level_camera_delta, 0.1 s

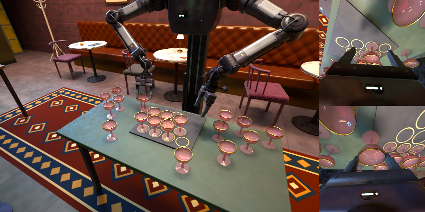R -113 514 931, -11 91 -39, 96 0 -28, 79. L 211 502 756, -32 95 -4, 11 0 -99, 97. Base. Camera 1399, -1 53 85, 100 2 0

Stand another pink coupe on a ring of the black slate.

R548499496500502500490 L553501509501503490500 B500500500
